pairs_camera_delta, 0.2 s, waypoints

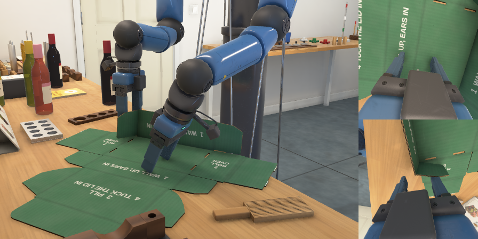R -141 -16 1059, -1 96 29, -45 25 -86, 62. L -52 93 865, -37 81 45, 45 -27 85, 70. Base. Camera 371, 0 -95 -30

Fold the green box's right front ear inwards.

R: position x=+18 y=+7 z=-3 rotation rx=+0.8 ry=+0.3 rz=-0.3 grip=-36 | L: position x=+1 y=+11 z=+5 rotation rx=-0.2 ry=+0.3 rz=-0.3 grip=+1 | base forward=+0 left=+0 turn_left=+0.0
